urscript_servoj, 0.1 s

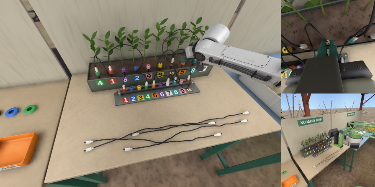R joints 55 78 -95 86 56 -56 41, 1029 -187 147, 59 -1 -81, -1 -100 0, 11. Torso joints 459. Base. Head -12 50. Camera 518 179 536, 63 -13 -77, -21 -98 0
servoj([0.9670, 1.3674, -1.6511, 1.5065, 0.9746, -0.9692, 0.7086])
rq_move(224)
set_torso([0.459])
set_base([0.000, 0.000, 0.0000])
set_head([-0.2086, 0.8724])

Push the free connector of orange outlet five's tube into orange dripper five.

servoj([0.9701, 1.3715, -1.6477, 1.5135, 0.9766, -0.9732, 0.7100])
rq_move(183)
set_base([0.000, 0.000, 0.0005])
